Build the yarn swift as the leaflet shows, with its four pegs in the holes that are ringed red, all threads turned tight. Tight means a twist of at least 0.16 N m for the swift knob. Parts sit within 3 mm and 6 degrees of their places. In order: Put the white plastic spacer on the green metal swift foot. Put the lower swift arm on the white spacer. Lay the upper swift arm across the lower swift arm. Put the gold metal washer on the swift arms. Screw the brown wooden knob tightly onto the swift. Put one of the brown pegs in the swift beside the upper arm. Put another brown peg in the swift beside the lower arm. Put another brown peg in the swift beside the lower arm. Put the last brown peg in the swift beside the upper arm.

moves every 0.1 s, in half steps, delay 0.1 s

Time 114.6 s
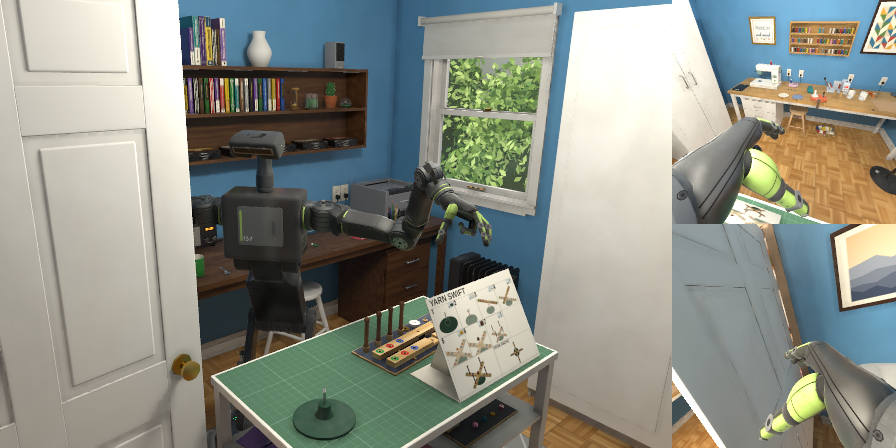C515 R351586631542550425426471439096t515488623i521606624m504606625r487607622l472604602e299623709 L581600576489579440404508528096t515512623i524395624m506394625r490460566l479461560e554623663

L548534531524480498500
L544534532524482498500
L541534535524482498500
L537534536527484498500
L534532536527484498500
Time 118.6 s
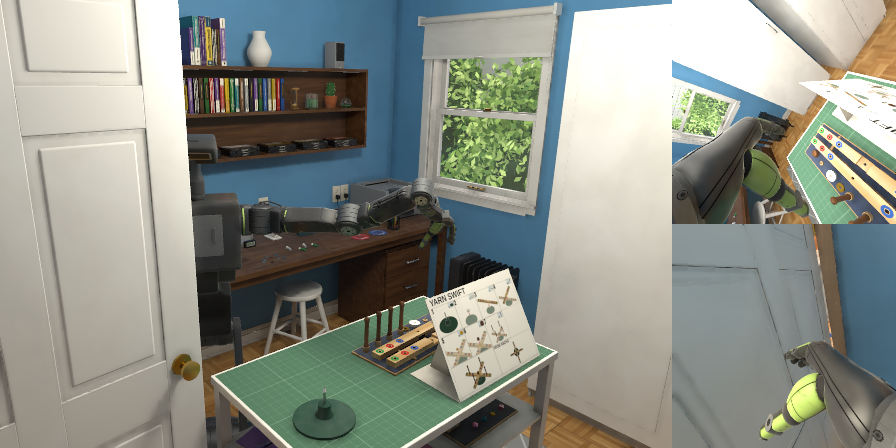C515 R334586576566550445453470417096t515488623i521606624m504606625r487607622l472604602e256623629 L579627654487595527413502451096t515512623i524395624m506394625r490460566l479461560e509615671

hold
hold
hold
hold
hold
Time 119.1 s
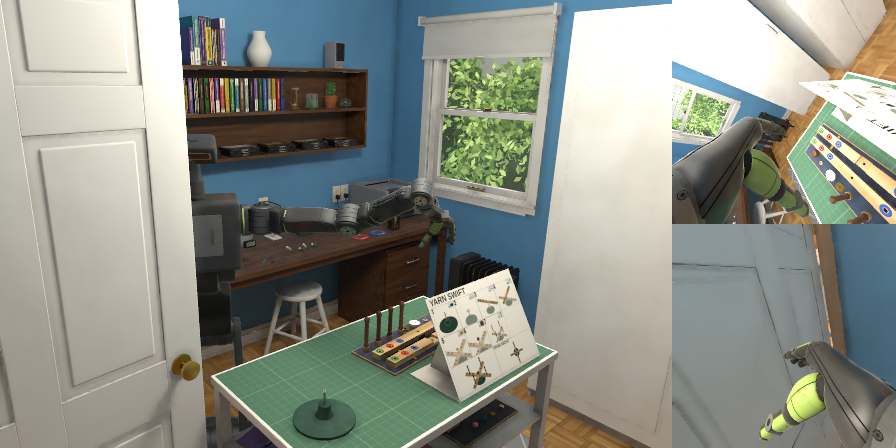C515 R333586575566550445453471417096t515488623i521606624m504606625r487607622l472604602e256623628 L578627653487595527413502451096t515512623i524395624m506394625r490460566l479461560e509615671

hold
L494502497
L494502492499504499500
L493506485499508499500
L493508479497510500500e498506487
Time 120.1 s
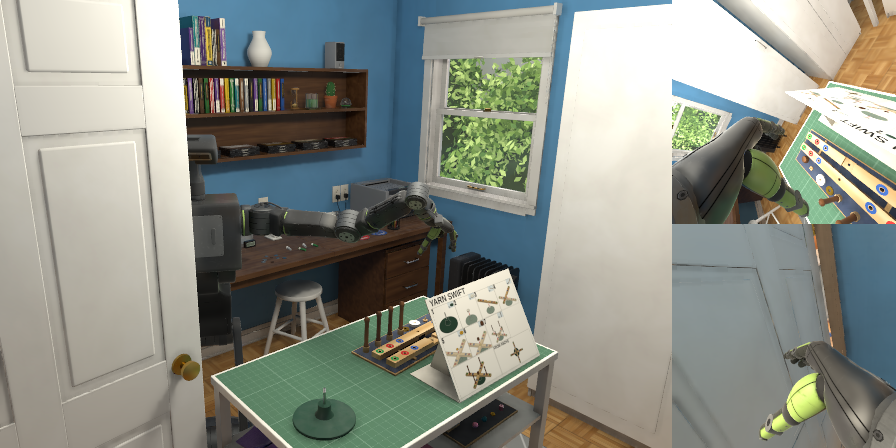C515 R333586575566550445453470417096t515488623i521606624m504606625r487607622l472604602e256623629 L577630643492597525407502463096t515512623i524395624m506394625r490460566l479461560e508622668

Re504500493 L487528468492518500500e494534489
L487530473490516499500e493540490
L487536479489514500500e491546492
L489538489489512500500e491548494
L492540500489510500500e490550499
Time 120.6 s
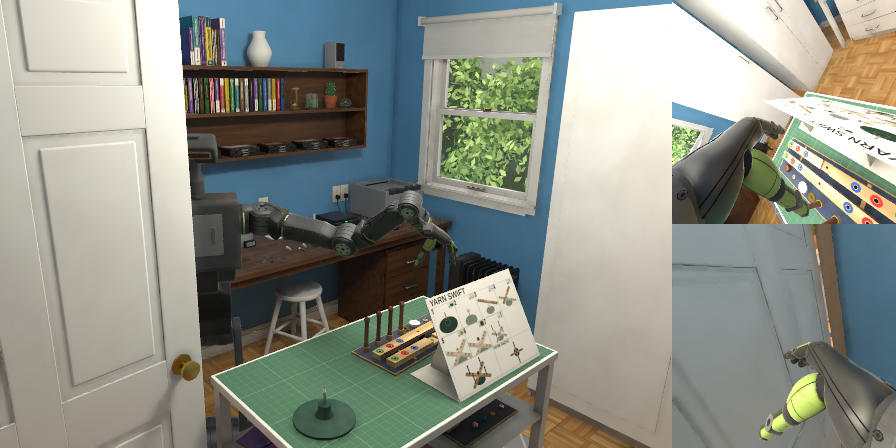C515 R333587575566550445453471417096t515488623i521606624m504606625r487607622l472604602e256623628 L574639635495599517403499478096t515512623i524395624m506394625r490460566l479461560e506635666

L493542513489506500500e487552502
L495544526489502500500e487552507
L498546537489500500500e487552513
L499546550489496500500e486552517
L501546562492494500500e485550521
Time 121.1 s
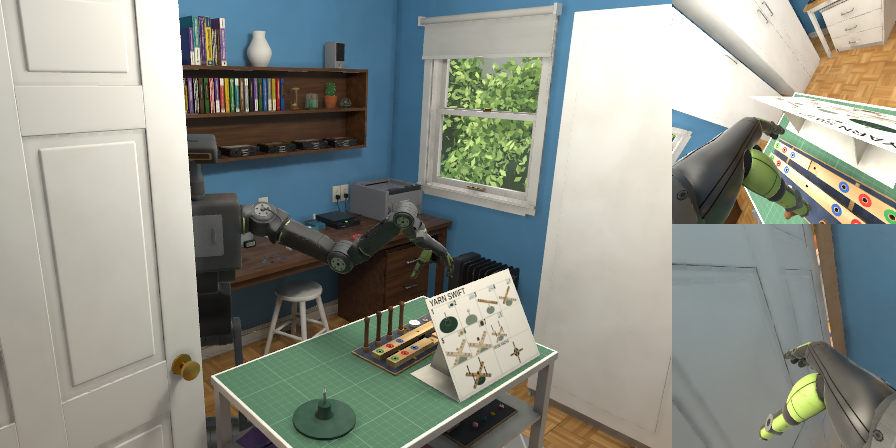C515 R333586575566550445453471417096t515488623i521606624m504606625r487607622l472604602e256623628 L573650640496600506402497481096t515512623i524395624m506394625r490460566l479461560e502651669

L499544572493490499500e485548524
L499542581496488499500e485544530
L498540585496486499500e485540530
L497534589497486497500e485536530
L494530586500486497500e488530530
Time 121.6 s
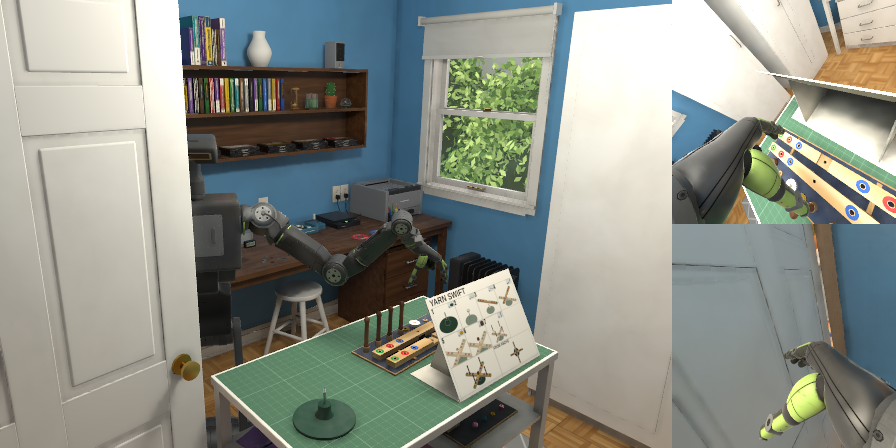C515 R333586575566550445453471417096t515488623i521606624m504606625r487607622l472604602e256623628 L574661658497600500404497473096t515512623i524395624m506394625r490460566l479461560e498662676

L492526582501486499500e489524528
L491522575501486499500
L491516569503488497500
L491512558503490497500
L492510543501492499500
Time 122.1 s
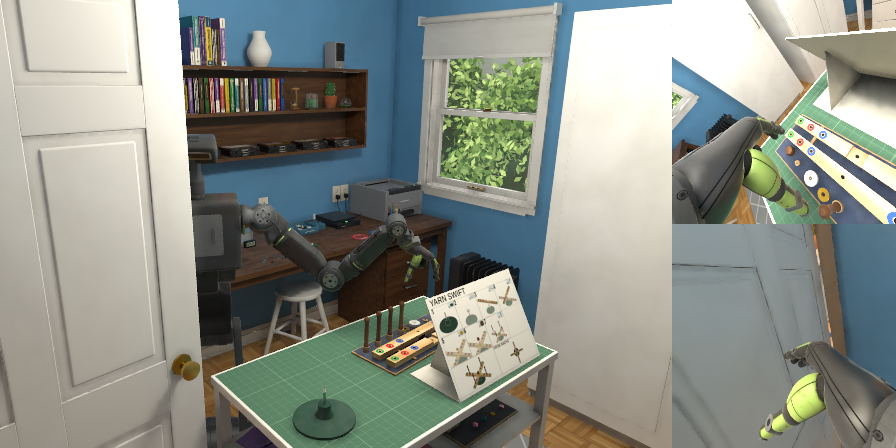C515 R333586575566550445453470417096t515488623i521606624m504606625r487607622l472604602e256623628 L572667679499600499408499461096t515512623i524395624m506394625r490460566l479461560e494670683

L495506528
L497504514
L499502504501498499500
hold
hold
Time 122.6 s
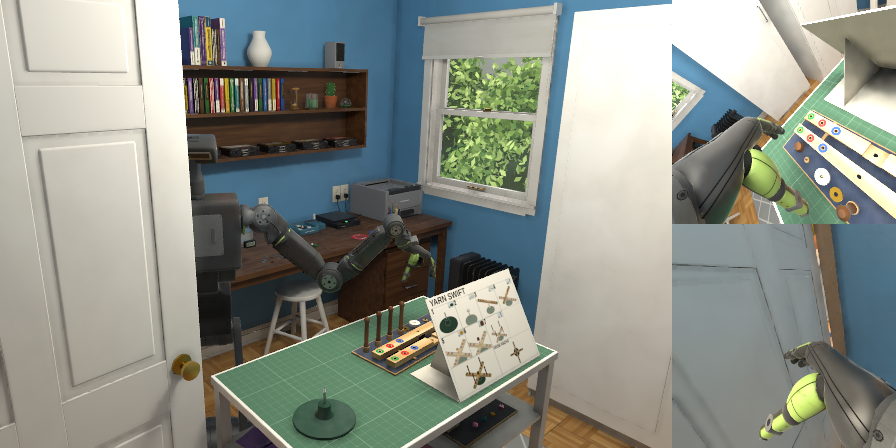C515 R333586575566550445453470417096t515488623i521606624m504606625r487607622l472604602e256623628 L571669686500600500410500457096t515512623i524395624m506394625r490460566l479461560e493672685

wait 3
L496502501
hold
hold
L500500500
L500502500t500496501i500506501m500505500
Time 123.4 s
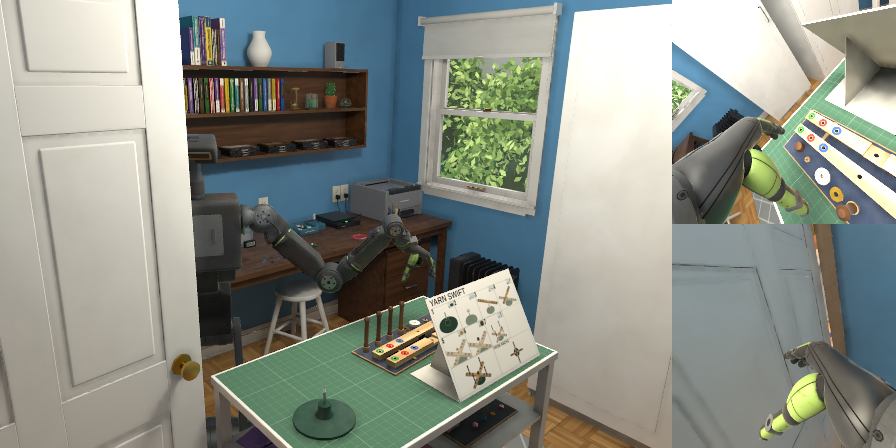C515 R333586575566550445453470417096t515488623i521606624m504606625r487607622l472604602e256623628 L571669686500600500410500457096t515512623i524395624m506394625r490460566l479461560e493672685

L499516501t500488501i500515501m500512500
L496534501t500489501i500514501m500512500
L496548501t500487500i500511500m500512500
L497556503t500488500i500511500m500512500
L497562503499500501500t500488500m500512500
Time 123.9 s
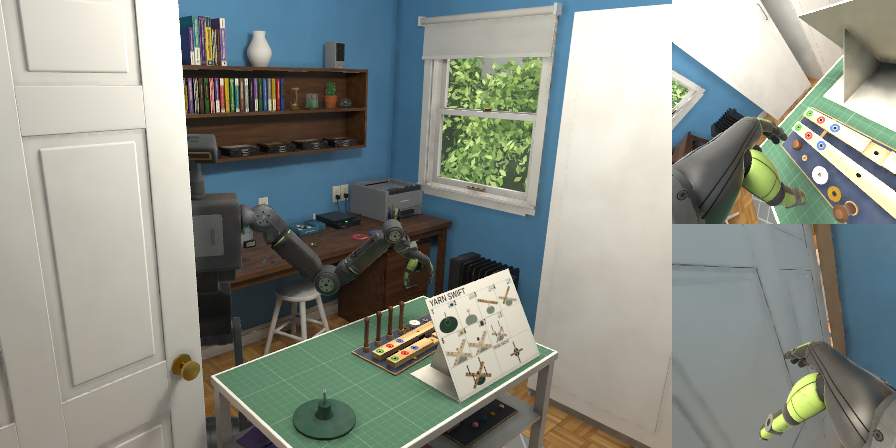C515 R333586575566550445453470417096t515488623i521606624m504606625r487607622l472604602e256623628 L571676686500600500410500457073t515498624i524411626m506409625r490460566l479461560e489677685

L496566501t500489500i500504500m500505500r500500499
L496570501t500497500i500502500m500503500
L496570501t500489499i500506499m500506499l500500499
L496560501t502475495i499515498m500514497r500500497l501500498
L499548501t500501500i500499500m501501500r500500501l501500500
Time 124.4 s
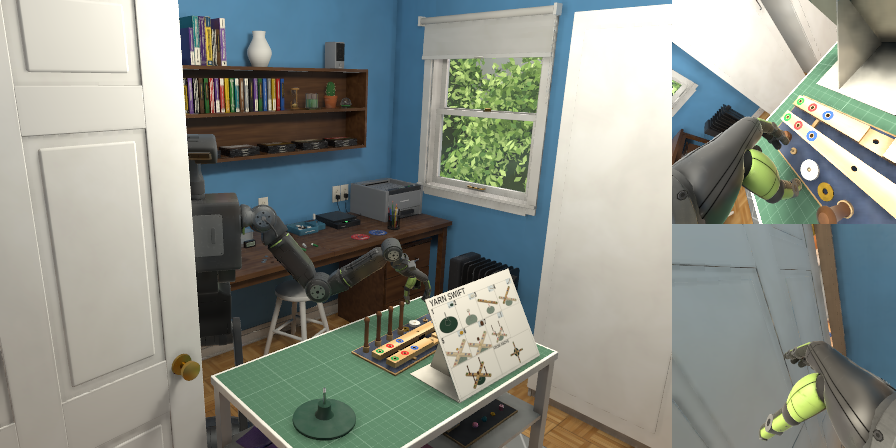C515 R333586575566550445453470417096t515488623i521606624m504606625r487607622l472604602e256623628 L570692686500600499410499457052t515486624i524420625m506418625r490460566l479461559e482682686

L499540501i500495501r500500501l500500501
L499534501m500493502
L499526501
L499518501
L499510501
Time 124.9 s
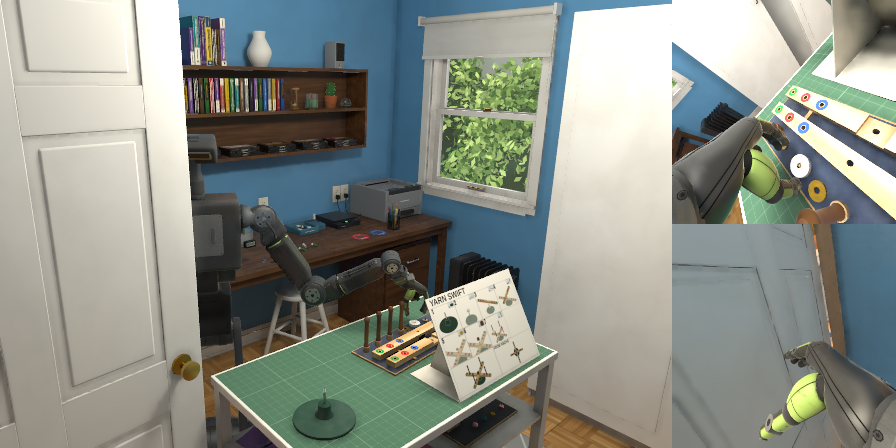C515 R333586575566550445453470417096t515488623i521606624m504606625r487607622l472604602e256623628 L570702686500600500410499457052t515486624i523420626m506419625r490460566l478461560e478685686

hold
hold
L499520499
L499536499
L500540500501500499500
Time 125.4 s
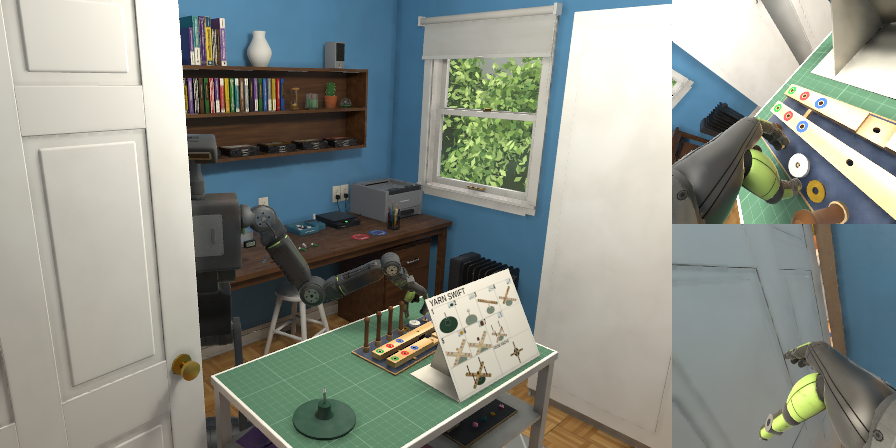C515 R333586575566550445453470417096t515488623i521606624m504606625r487607622l472604602e256623628 L570706686500600500410499457052t515487624i523420626m506419626r490460566l478461560e477686686

L500532500
L500526500
L499518501500500500500
L499512501
hold
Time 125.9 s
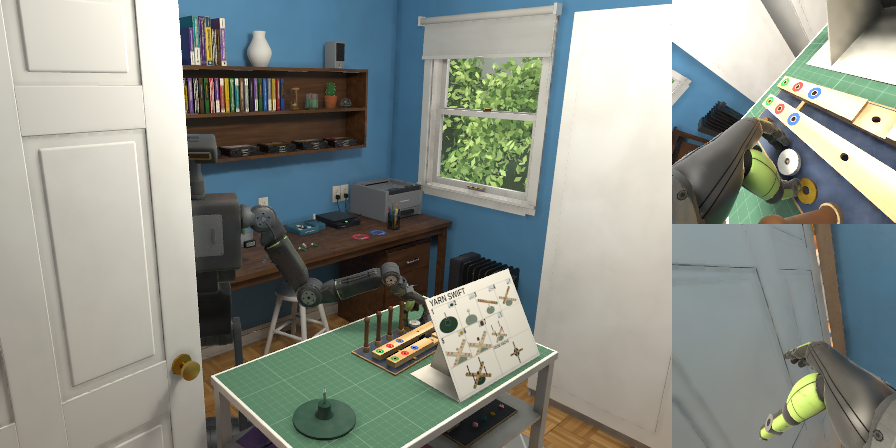C515 R333586575566550445453471417096t515488623i521606624m504606625r487607622l472604602e256623628 L570713686500600500410500457052t515487624i523420626m506419626r490460566l478461560e475687686

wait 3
Lt500494500i500505500m500505500
hold
Li500505500m500505500
L500504500t500495500i500506500m500505500
Lt500496500i500506500m500505500
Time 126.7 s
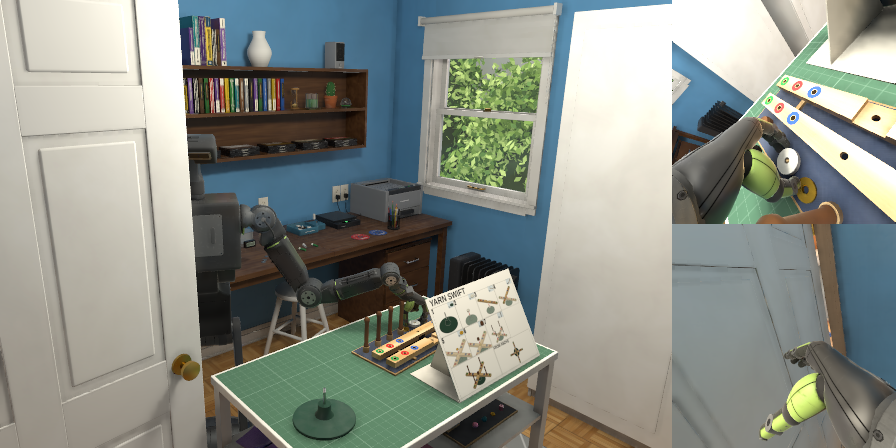C515 R333586575566550445453471417096t515488623i521606624m504606625r487607622l472604602e256623628 L570713686500600500410500457044t515484624i523425626m506425626r490460566l478461560e475687686

Lt500496500i500506500m500506500
Lt500495500i500506500m500506500
Lt500495500i500502500m500506500
Lt500495500m500500499
Lt501489498i499507498m500505498r500500499l501500499
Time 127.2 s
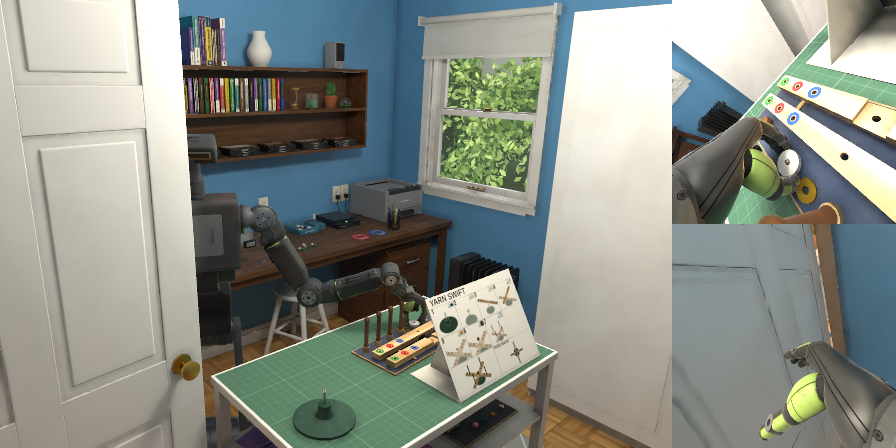C515 R333586575566550445453471417096t515488623i521606624m504606625r487607622l472604602e256623628 L570713686500600500410500457035t515481625i524431626m506431626r490460566l478461560e475687686

Lt502479495i499513497m500510496r500500497l501500497
Lt503471491i498517495m500515494
Lr500500497
Lt502471492i498517495m499515495r500500497l501499497
L500486500
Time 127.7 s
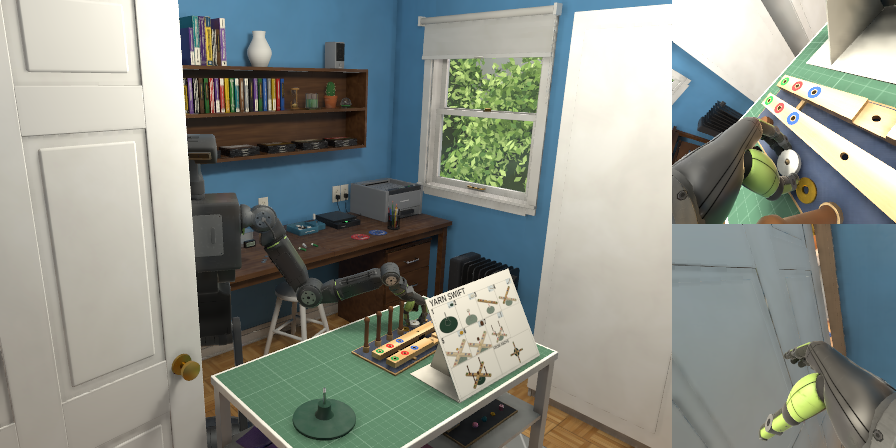C515 R333586575566550445453471417096t515488623i521606624m504606625r487607622l472604602e256623628 L570713686500600500410500457032t515479624i524432626m506432625r490460563l479461557e475687686

L499452499r500500497e518490504
L497418494t503471491r500499497l500500498
L494398492
L488392480r500499497l500500498
L480396469
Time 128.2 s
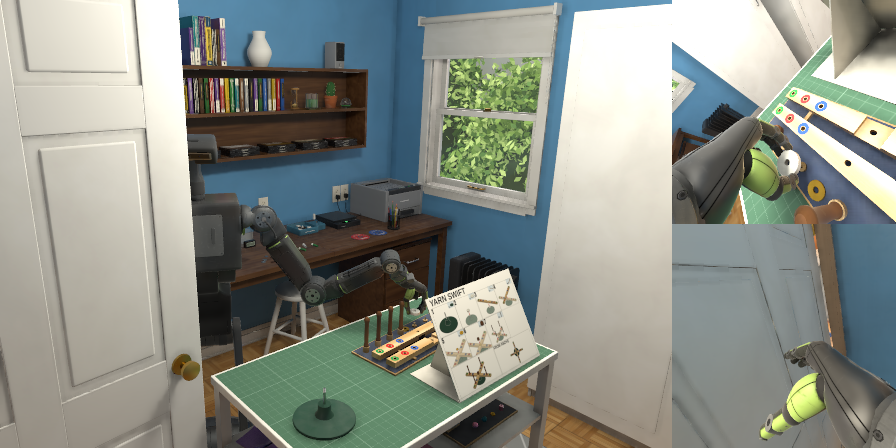C515 R333586575566550445453470417096t515488623i521606624m504606625r487607622l472604602e256623628 L569694685500600500410501457031t514479624i525433626m505432625r490460559l479460553e481683685

L471406455
L464420440r500499499l500499499
L463440435501510501500
L465464444501526501500
L467480451499536501500t504471491r499499499l500499499
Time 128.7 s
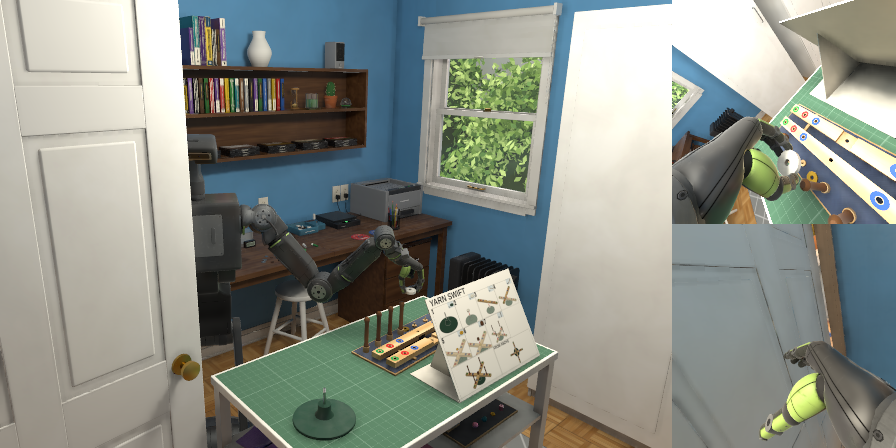C515 R333586575566550445453471417096t515488623i521606624m504606625r487607622l472604602e256623628 L561673670501600501408501462031t514479624i525433626m505432625r490459557l478459551e486678678

L470490454499538501500
L468494449499540501500e496502499
L464498442499540501500
L457504433499540501500
L451508421499538501500
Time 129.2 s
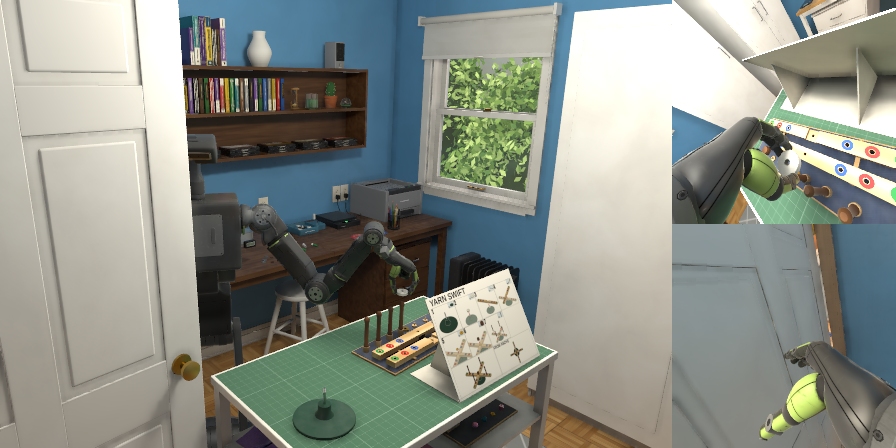C515 R333586575566550445453471417096t515488623i521606624m504606625r487607622l472604602e256623628 L552670656500600501400500497031t515479624i525433626m505432625r490458556l478458551e482680676

L447512414499538499500
L442514410499538499500
L441516409499538501500
L442516407499540501500
L444516409499540501500
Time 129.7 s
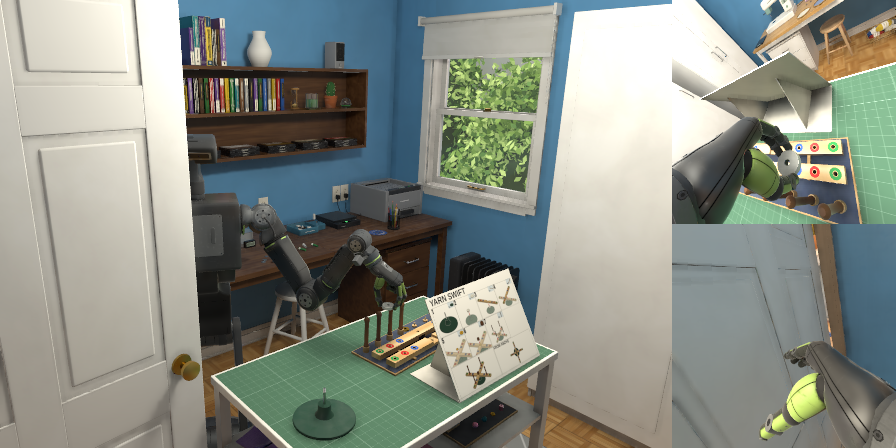C515 R333586575566550445453471417096t515488623i521606624m504606625r487607622l472604602e256623628 L537674632500600501405500532031t515479624i525433626m505432625r490458556l478458551e475684669

L444516409499538501500
L444516409499538501500
L442516410499538501500
L442516407497538500500
L442516407497538500500
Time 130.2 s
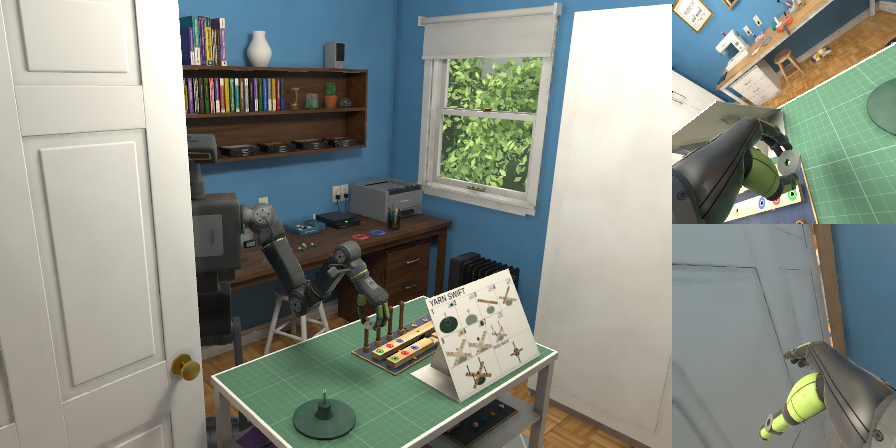C515 R333586575566550445453471417096t515488623i521606624m504606625r487607622l472604602e256623628 L522677606500600501423499564031t515479624i525433626m505432625r490458556l478458551e470684661

L442516407499540501500
L444516409500540500500
L444514409497538500500
L442514410497538500500i497517495m501514495r500499500
L442516410499538501500
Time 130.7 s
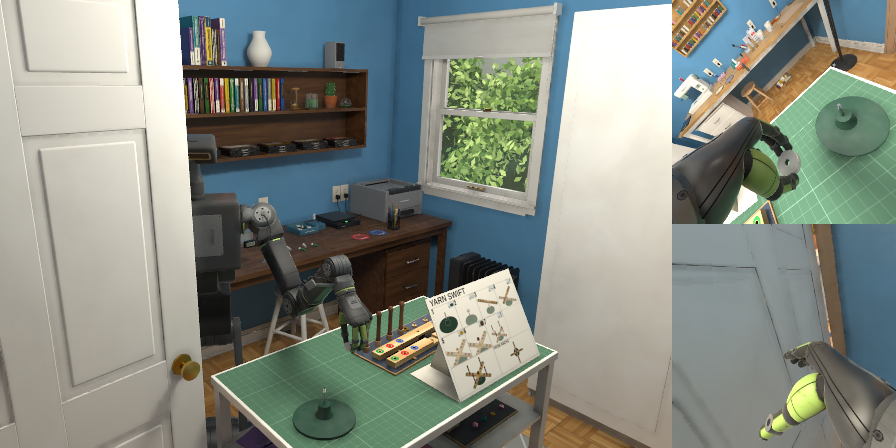C515 R333586575566550445453471417096t515488623i521606624m504606625r487607622l472604602e256623628 L508681583500600501448499586031t515479624i525433626m505432625r490458556l478458551e466681654

L444516409499538501500
L447516411497538500500
L450514417497536500500
L463516438497528500500e504470470
L480520469e511486491
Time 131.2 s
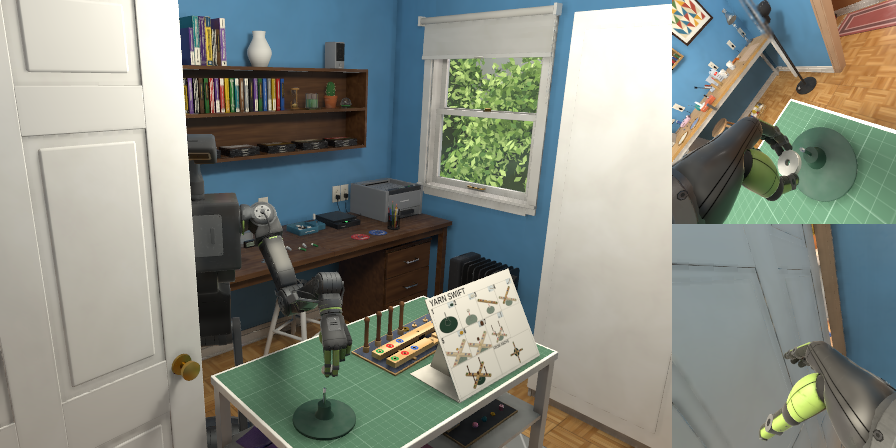C515 R332587575566550445453471417096t515488623i521606624m504606625r487607622l472604602e256623628 L492685556500600501484499599032t515479624i525433626m507432626r490457556l478458550e464672641

L497520494e510498504
L503512503499500501500
Lt505470491
hold
hold
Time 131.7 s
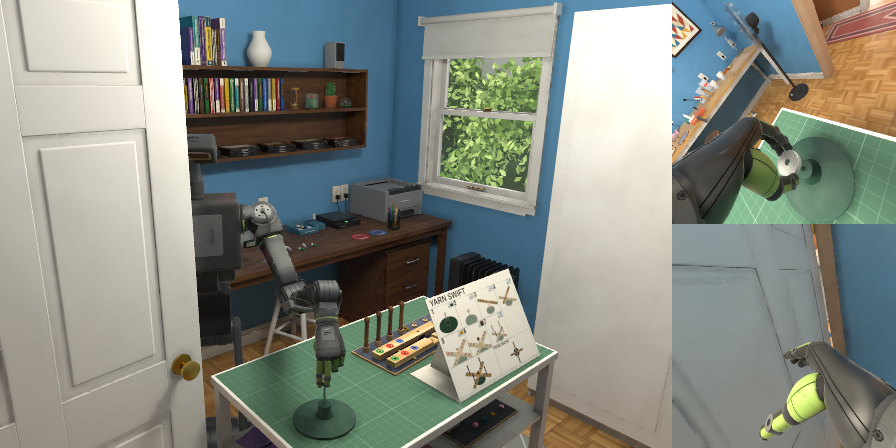C515 R333586575566550445453471417096t515488623i521606624m504606625r487607622l472604602e256623629 L490688554500600500487500599032t516479624i525433626m507432626r490457556l478458550e465673642

hold
hold
L504502504
hold
hold
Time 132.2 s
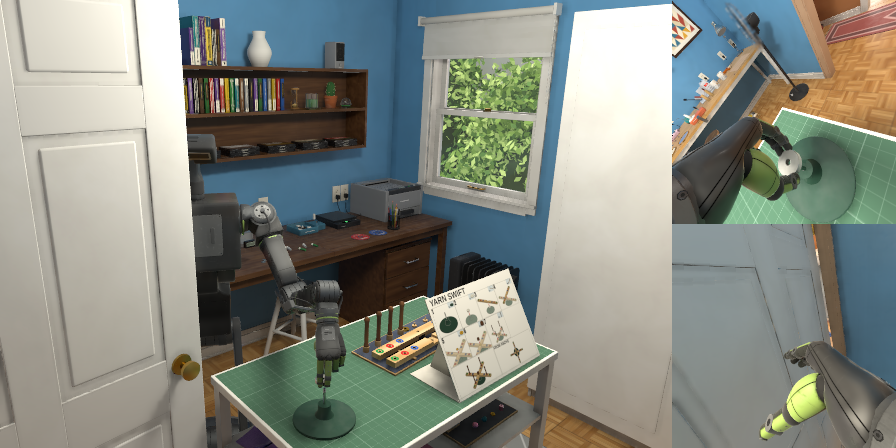C515 R333586575566550445453471417096t515488623i521606624m504606625r487607622l472604602e256623629 L491688554500600500487500599032t517479624i525433626m507433626r490457556l478458550e465673642

hold
L504510501
L508516500499498499500
L508516500
L506512500
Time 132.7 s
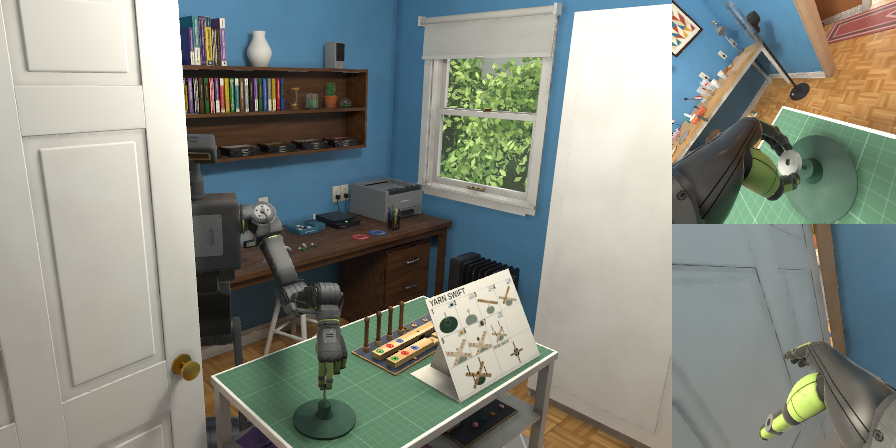C515 R333586575566550445453471417096t515488623i521606624m504606625r487607622l472604602e256623629 L492690554500600500487501599032t517479624i525433626m507433626r490457556l478458550e465673642

L503508500
hold
Lt502470491m499513495
hold
hold
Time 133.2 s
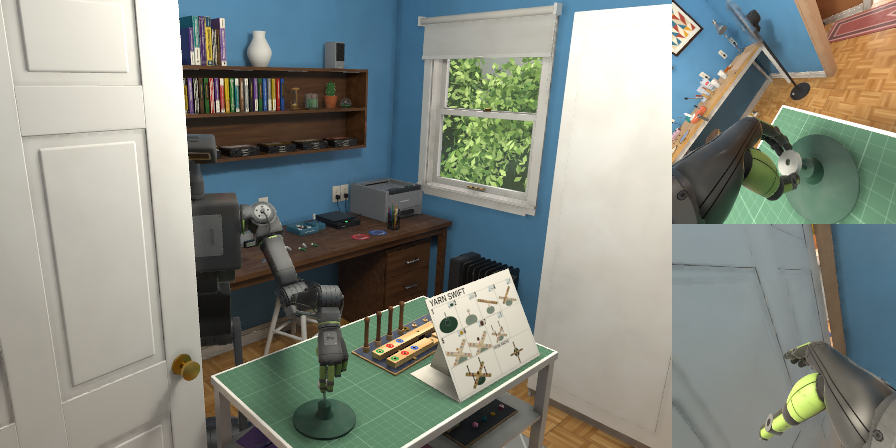C515 R333586575566550445453471417096t515488623i521606624m504606625r487607622l472604602e256623629 L492691553501600500486500599032t516479624i525433626m507432626r490457556l478458550e465673642

hold
hold
L500504500500502497500
L499508501
L497508503
L497506503
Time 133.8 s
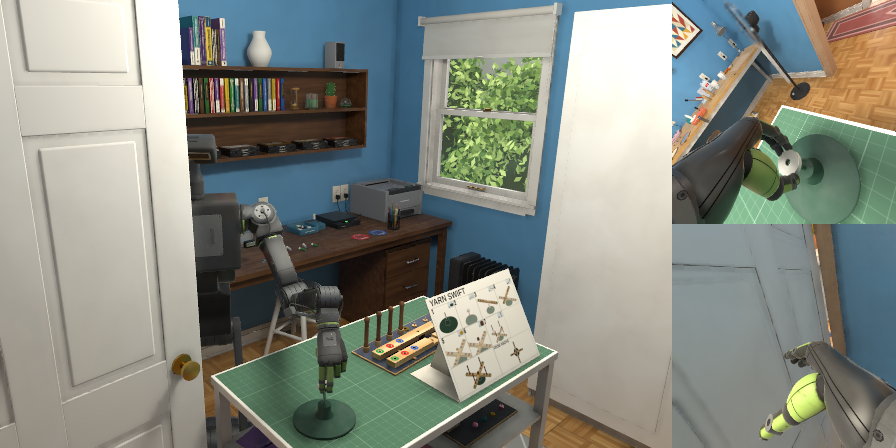C515 R333586575566550445453471417096t515488623i521606624m504606625r487607622l472604602e256623629 L492692553502600500487501599032t516479624i524433626m507432626r490457556l478458550e465674643

L500504500
L501504499
L504502499
L504502501
L504504504
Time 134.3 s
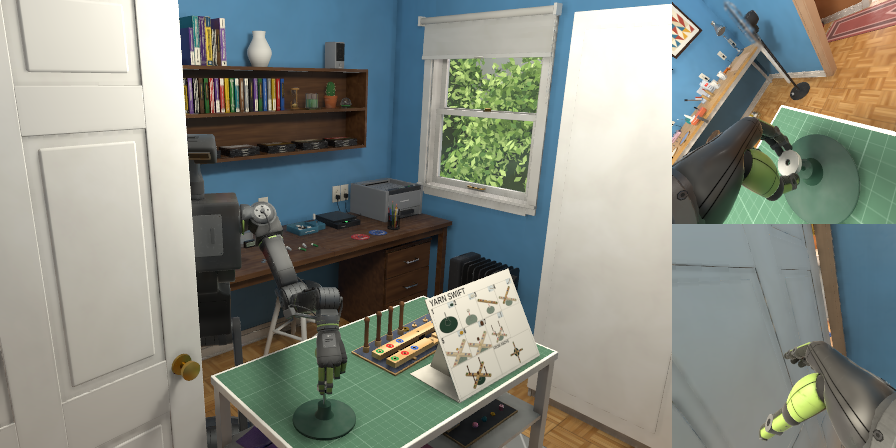C515 R332586575566550445453471417096t515488623i521606624m504606625r487607622l472604602e256623629 L492692553502600500487501599032t516479624i524433626m507433626r490457556l478458550e465673642

L503506506
L501506504
L500508503
L500508500
L501506501
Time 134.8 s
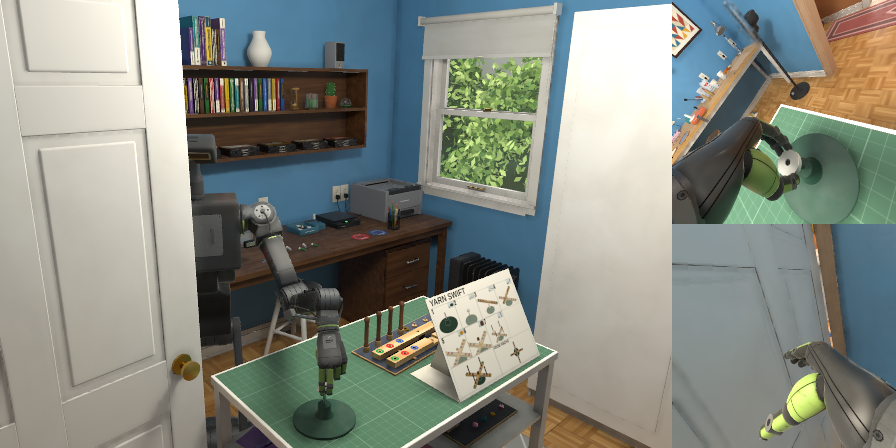C515 R333587575566550445453471417096t515488623i521606624m504606625r487607622l472604602e256623629 L492694553502600500487500599032t516479624i524433626m507432626r490457556l478458550e465674643

hold
L501502501
hold
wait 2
L501520501
L501536501
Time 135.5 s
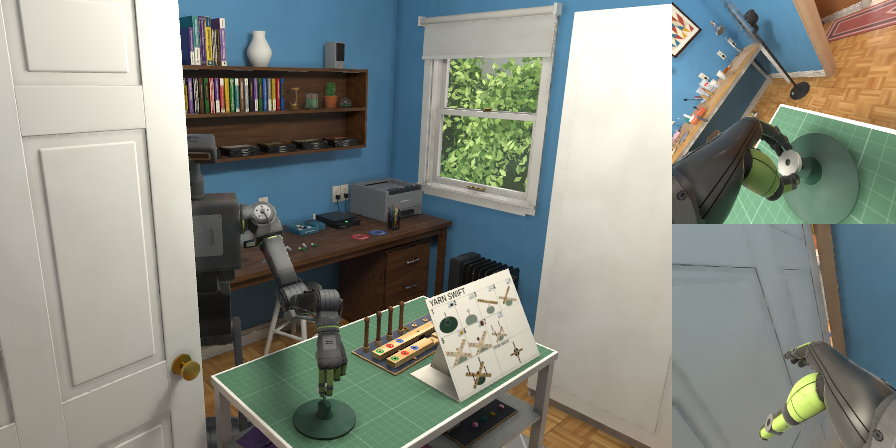C515 R332586575566550445453471417096t515488623i521606624m504606625r487607622l472604602e256623629 L492694553502600500487501599032t516480624i524433626m507433626r490457556l478458550e464674643

L500542503
L501538501
L501530501
L500518503
L500510503
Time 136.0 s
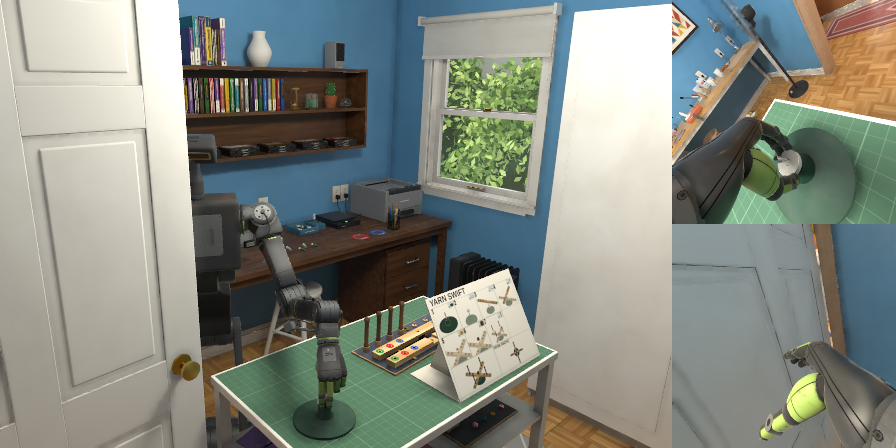C515 R332586575566550445453471417096t515488623i521606624m504606625r487607622l472604602e256623629 L492703553502600500487500599032t516479624i524433626m507433626r490457556l478458550e463676645

L501506501
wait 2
Lt501484497i498509498m500507498
Lt500501500i500501500m500501500
Lt500502500i500498500m500498500
Lt500504500i500496500m500496500
Lt500507499i500488499m500489499r500501502l500501501
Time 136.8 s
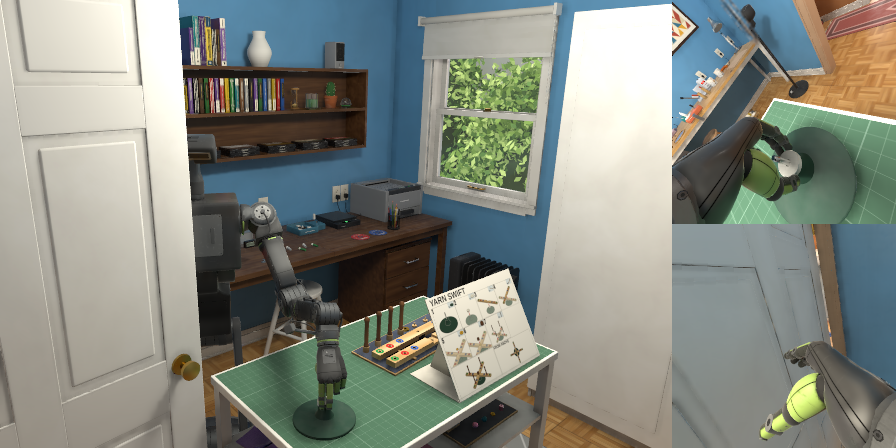C515 R332586575566550445453471417096t515488623i521606624m504606625r487607622l472604602e256623629 L492704553502600500487501599036t516482625i525431626m507431626r490457556l478458550e463676645

Li499490499r500503503l501502505
Lt499501500i499494500m500494500r500502506l500501504
Lt499497500r500501504l501502504
L503486506i500501500l501501504
L506460508t500498500m499501500r500500502l501501504
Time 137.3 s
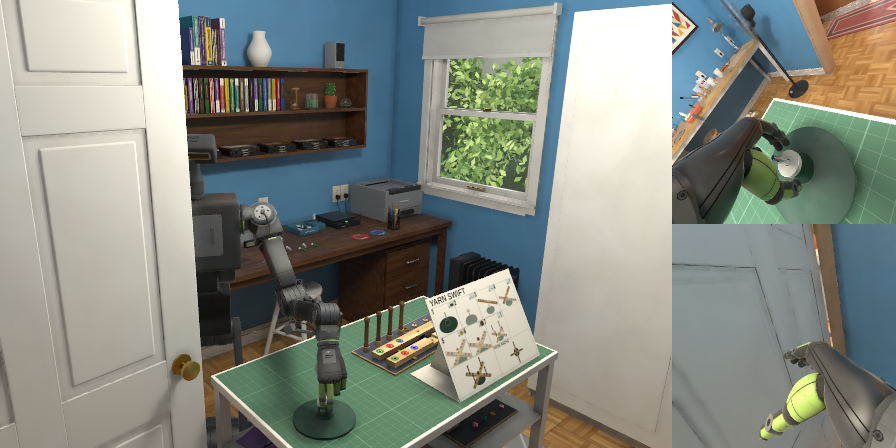C515 R333586575566550445453471417096t515488623i521606624m504606625r487607622l472604602e256623629 L492704553502600500487500599049t515486624i524421626m507421626r490460561l478461555e464676645

L523454525499496501500r500500502l500499503
L547474552500490500500r500500502l500500502
L564496574501486501500r500500502
L573502583500486503500r500500502
L576504585499486501500r500500502
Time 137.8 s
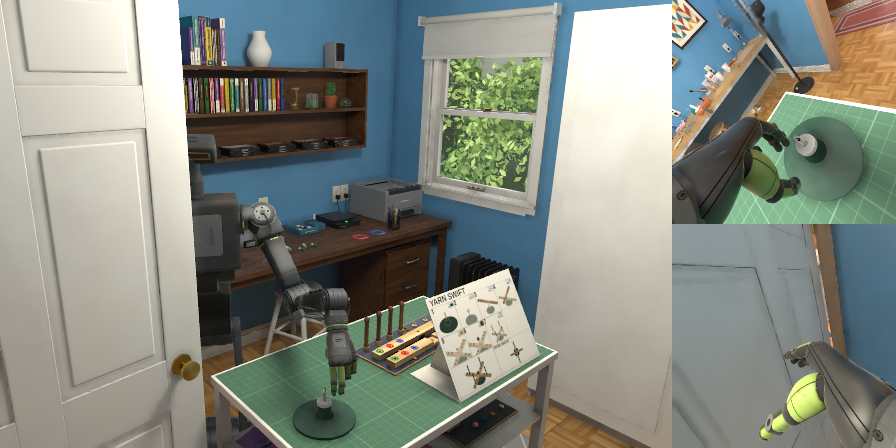C515 R332586575567550445453471417096t515488623i521606624m504606625r487607622l472604602e256623629 L502697565501600500480501598047t515485624i524422625m506422626r490460564l478461559e470679653

L576504585500486500500
L573504583501486501500
L573504583501486501500e523506542
L574504584500486500500
L574502584501486499500
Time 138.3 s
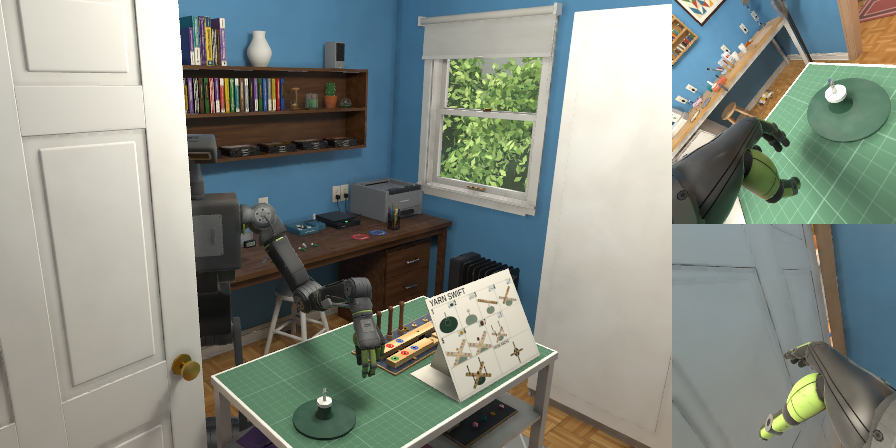C515 R333586575566550445453471417096t515488623i521606624m504606625r487607622l472604602e256623628 L520697585500600499468501595047t515485624i524422625m506422626r490460566l479461559e475682665

L573502586500484500500
L573504586501484501500
L573504583501486501500
L574504584500486500500
L573502583500486500500
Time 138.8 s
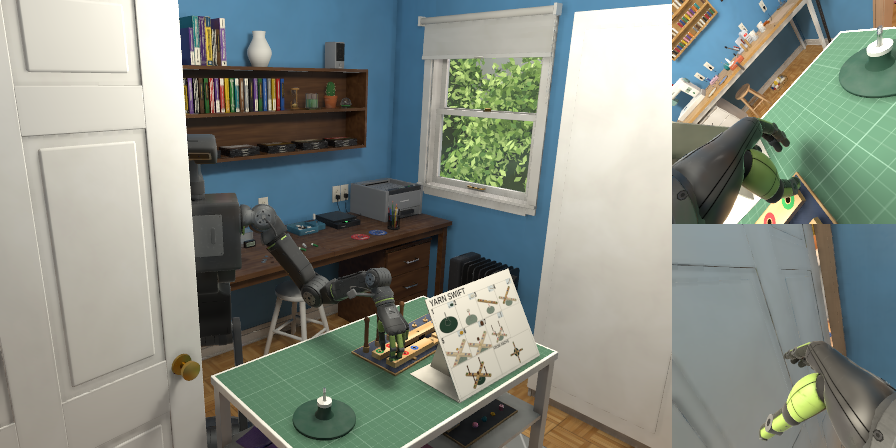C515 R333586575566550445453471417096t515488623i521606624m504606625r487607622l472604602e256623628 L540698608500600500456500590047t515485624i524422625m506422626r490460566l479461559e482681677

L572502584500486500500
L573502586500484500500
L572504584501484499500
L573502583501486499500
L573502583500486500500
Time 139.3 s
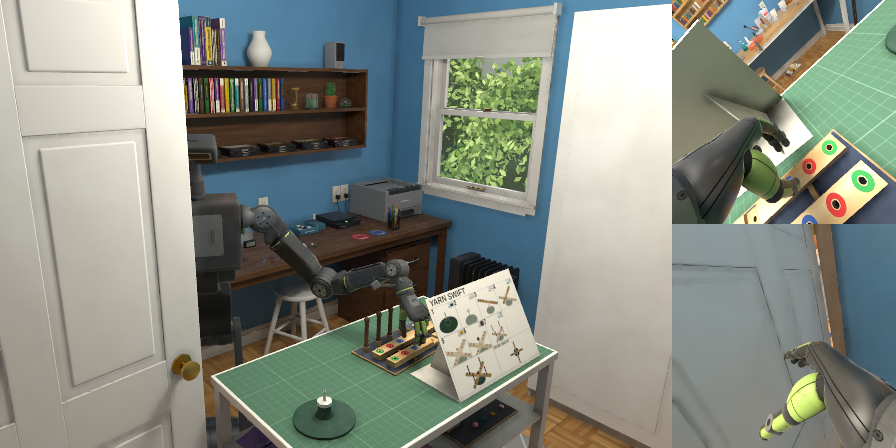C515 R333586575566550445453471417096t515488623i521606624m504606625r487607622l472604602e256623628 L562698632500600500443500582047t515485624i524422625m506422626r490460566l479461559e490676689

L572502584500486500500
L572502584501486499500
L569504578501486499500
L562506571500486500500
L544510552500490500500
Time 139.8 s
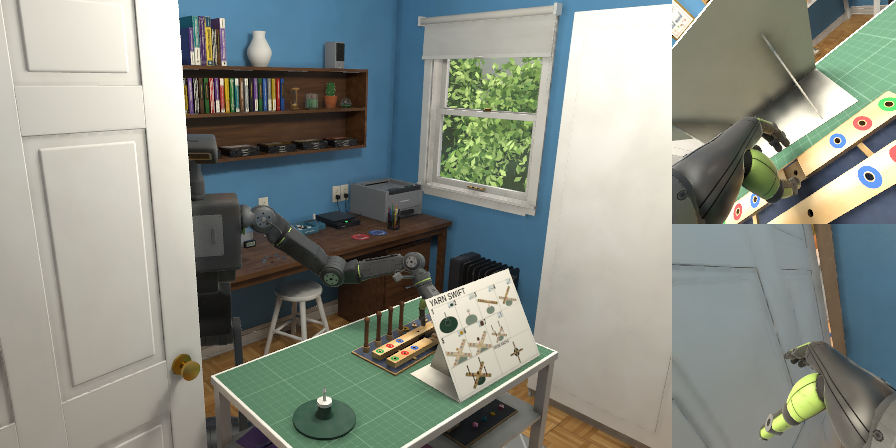C515 R333586575566550445453470417096t515488623i521606624m504606625r487607622l472604602e256623628 L582699654499600500432500574047t515485624i524422625m506422626r490460566l479461559e498666694

L521518527
L504520507
hold
hold
hold
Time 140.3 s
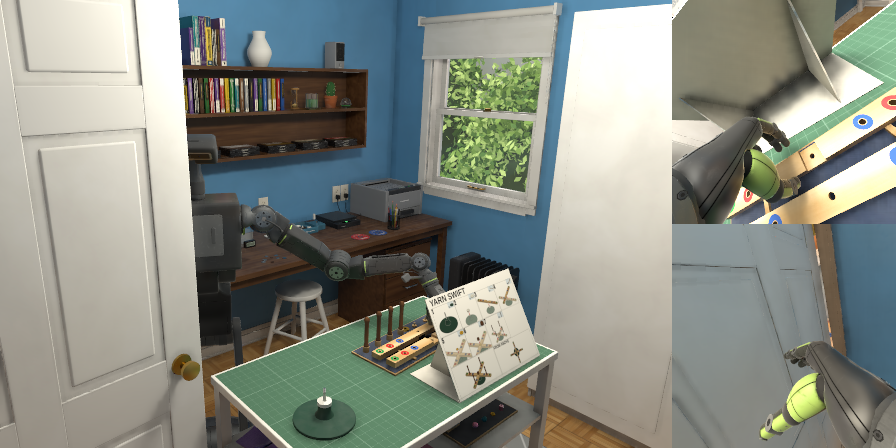C515 R333586575566550445453470417096t515488623i521606624m504606625r487607622l472604602e256623628 L586702660499600500430499572047t515485624i524422625m506422626r490460566l479461559e499664695

hold
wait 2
L496500499
hold
hold
L499500499
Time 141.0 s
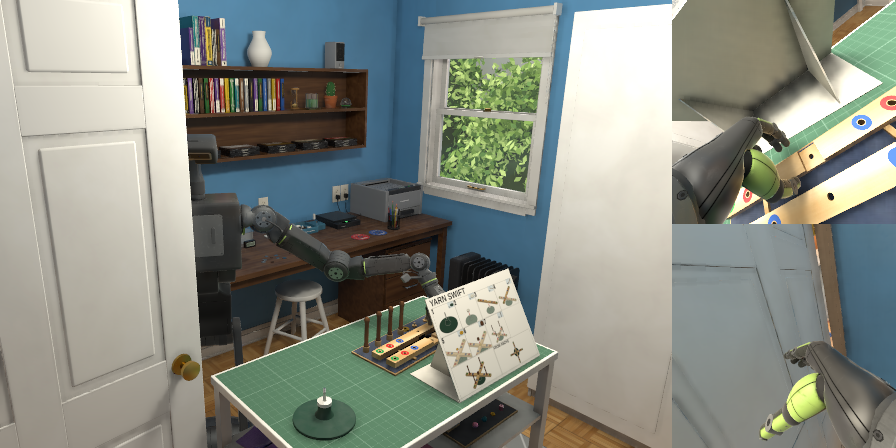C515 R333586575566550445453470417096t515488623i521606624m504606625r487607622l472604602e256623628 L586702659499600500430500572047t515485624i524422625m506422626r490460566l479461559e499664695

hold
L500502500
L501516501500498497500
L503530500
L501534499
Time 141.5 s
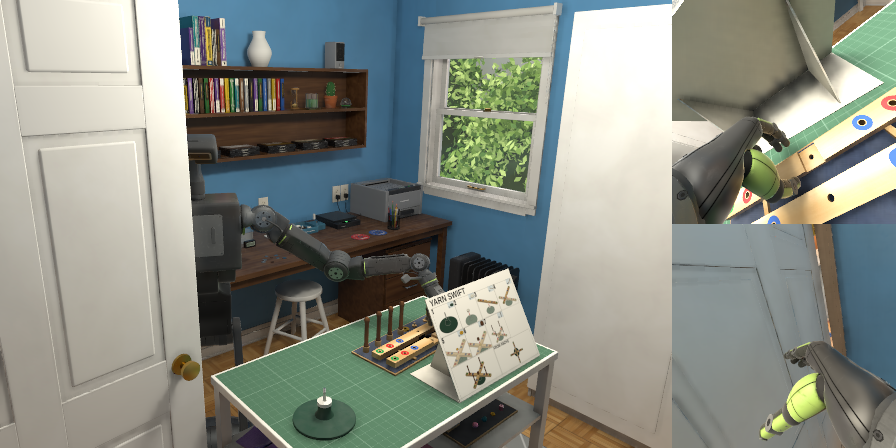C515 R333586575566550445453470417096t515488623i521606624m504606625r487607622l472604602e256623628 L586704659500600500430500571047t515485624i524422625m506422626r490460566l479461559e499665694

L501526499
L500522500
L500520500
L499516499
L499512499
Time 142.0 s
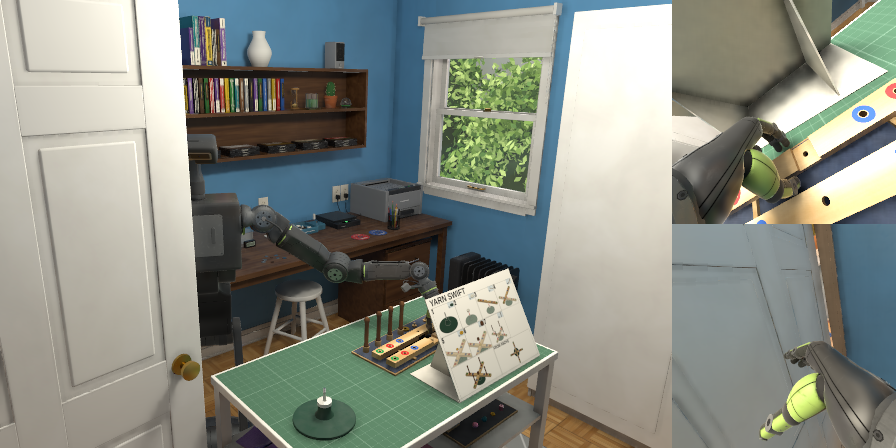C515 R333586575566550445453470417096t515488623i521606624m504606625r487607622l472604602e256623628 L587711659500600500430500571047t515485624i524422625m506422626r490460566l479461559e498665693

L500508500
hold
L499500501
hold
hold
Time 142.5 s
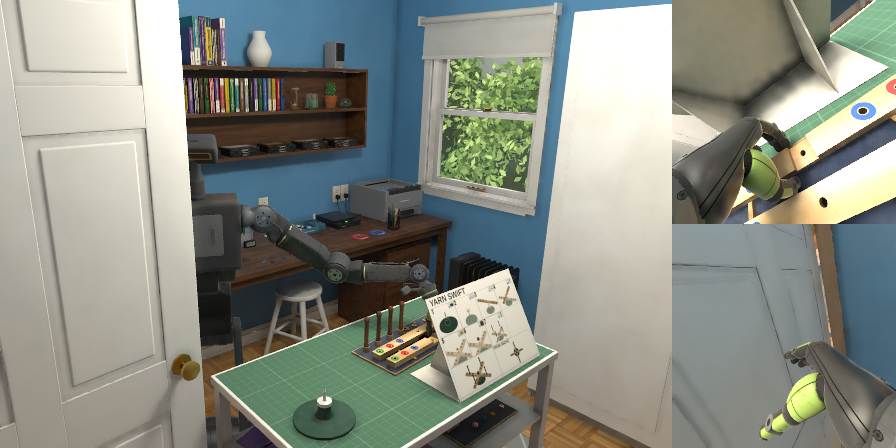C515 R333586575566550445453470417096t515488623i521606624m504606625r487607622l472604602e256623628 L587712659500600500430500571047t515485624i524422625m506422626r490460566l479461559e498665693

hold
Lt500495500i500505500m500505500
hold
Li500505500m500505500
Lt500496500i500505500m500506500
Li500505500m500505500
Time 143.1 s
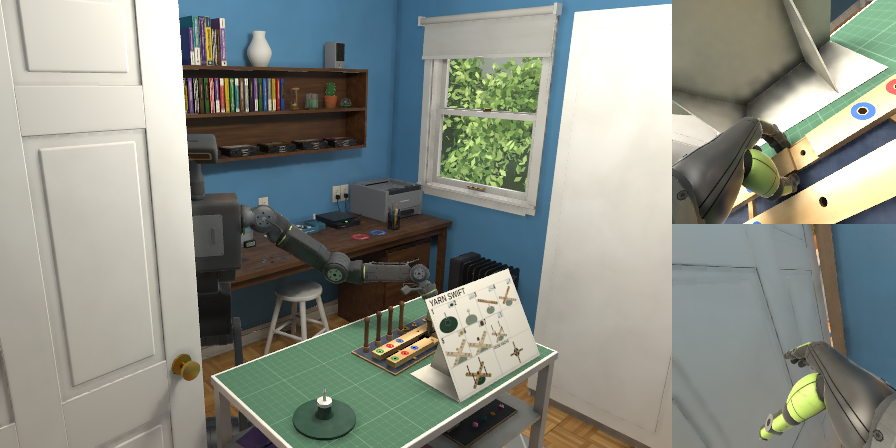C515 R333586575566550445453470417096t515488623i521606624m504606625r487607622l472604602e256623628 L587712659500600500430500571037t515480624i524428625m506428626r490460566l479461559e498665693

Lt500501500i500505500m500506500
Li500505500m500501500
Lt501490498i499504499m500505498
Lt502470492i498511497m500512495r500500498l500499498
Lt505456482i498518493m499519491r500500497l501500497
Lt505454480i498521492m499521490l501499497
